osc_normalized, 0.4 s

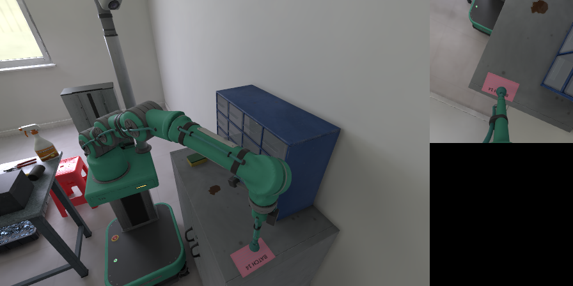R 667 415 53, -1 -1 -100, -56 83 0, 40. Camera 925 186 670, -76 32 -56, 41 91 -3

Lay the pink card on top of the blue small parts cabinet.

[0.007, 0.004, -0.021, 0.000, 0.000, 0.000, -1.00]
